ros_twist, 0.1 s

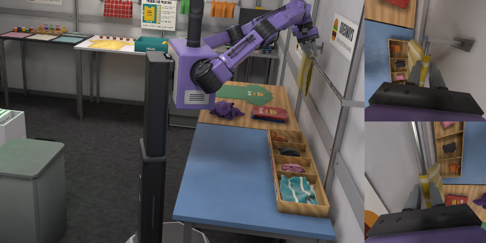R 619 -10 1310, 35 -11 -93, -89 28 -37, 25. L 675 168 1310, 35 -11 -93, 89 -28 37, 25. Base. Camera -344 -1804 1709, 18 91 -37, 98 -17 6

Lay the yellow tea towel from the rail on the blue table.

right_twist: {linear: {x: 0.000, y: 0.000, z: 0.000}, angular: {x: 0.00, y: 0.00, z: 0.00}}
right_gripper: {position: 0.025}
left_twist: {linear: {x: 0.000, y: 0.000, z: 0.000}, angular: {x: 0.00, y: 0.00, z: 0.00}}
left_gripper: {position: 0.025}
cmd_vel: {linear: {x: 0.000, y: 0.000}, angular: {z: 0.00}}
